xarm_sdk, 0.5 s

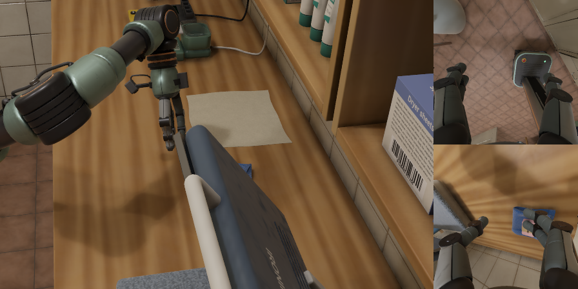R 326 -559 131, -29 -37 -88, 81 39 -43, 60, tips 0 -39 145, 12 38 147, -12 37 146. L 314 327 18, 0 0 -100, 0 -100 0, 126, tips 0 75 145, 12 -74 147, -12 -74 147. Camera -523 -1192 917, 68 42 -60, 55 -84 3
right.set_servo_cartesian([326.2, -559.3, 130.9, -153.9, 10.9, 121.0])
right.set_gripper_position(401)
right.move_thumb(0.0, -39.1, 145.4)
right.move_index(11.5, 37.6, 146.7)
right.move_middle(-11.5, 37.5, 146.4)
left.set_servo_cartesian([313.9, 326.6, 18.0, -180.0, 0.1, 0.0])
left.set_gripper_position(850)
left.move_thumb(0.0, 75.2, 145.4)
left.move_index(11.5, -74.1, 146.5)
left.move_middle(-11.5, -74.1, 146.5)

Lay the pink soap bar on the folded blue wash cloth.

right.set_servo_cartesian([325.1, -558.3, 131.1, -152.3, 11.3, 121.4])
right.move_thumb(0.0, -39.2, 145.4)
right.move_index(11.5, 38.4, 146.7)
right.move_middle(-11.5, 37.6, 146.5)
left.set_servo_cartesian([313.7, 326.0, 18.3, -180.0, 0.0, 0.0])
